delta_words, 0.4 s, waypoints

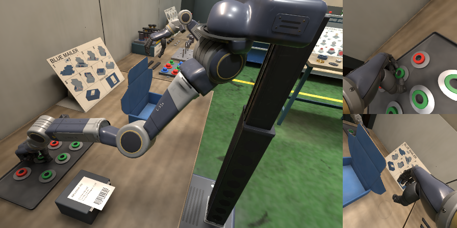R -63 361 991, -18 98 -4, -96 -19 -21, 42, tips 15 18 124, 21 75 125, 4 76 126, -12 76 122, -28 78 109. L -463 623 479, -1 100 0, 95 0 -32, 19, tips 16 -23 106, 17 -69 107, 6 -43 74, -10 -40 66, -21 -39 59. Base. Camera 1481, 5 61 79, 100 -8 0

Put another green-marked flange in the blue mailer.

R right 0 ccw 1 open 1t500500500m500500500r500500500l500500500 L right 2 down 2 tipaway 0 close 4t500496498i501506498m500500498r500500498l500500498 B500500500
